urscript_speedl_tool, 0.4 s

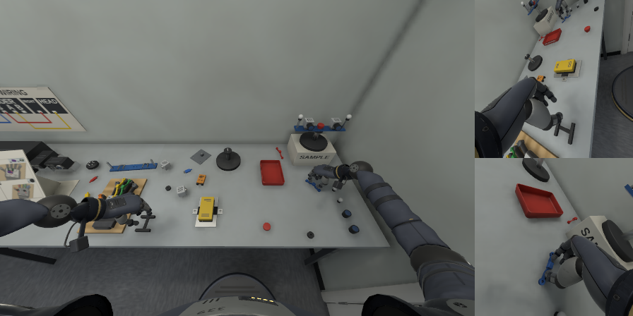R 381 663 432, 0 100 0, -61 0 79, 14, tips 15 26 124, 15 68 125, 6 43 74, -10 40 66, -22 39 59. L -330 547 210, 0 100 0, -76 0 -65, 14, tips 15 -27 124, 16 -67 126, 6 -44 74, -10 -40 66, -21 -39 59. Base. Head 0 48. Camera 690, 0 74 67, 100 0 0

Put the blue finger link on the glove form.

speedl(in_tool([0.000, -0.001, 0.002, 0.00, 0.00, 0.00]), a=5) # right
rq_move(234) # right
set_thumb([0.000, 0.010, 0.000]) # right
set_index([0.001, -0.013, 0.000]) # right
set_middle([0.000, 0.000, 0.000]) # right
set_ring([0.000, 0.000, 0.000]) # right
set_little([0.000, 0.000, 0.000]) # right
speedl(in_tool([0.000, 0.000, 0.000, 0.00, 0.00, 0.00]), a=5) # left
rq_move(220) # left
set_thumb([0.000, 0.000, 0.000]) # left
set_index([0.000, 0.000, 0.000]) # left
set_middle([0.000, 0.000, 0.000]) # left
set_ring([0.000, 0.000, 0.000]) # left
set_little([0.000, 0.000, 0.000]) # left
set_base([0.000, 0.000, 0.000])
set_head([0.00, 0.00])
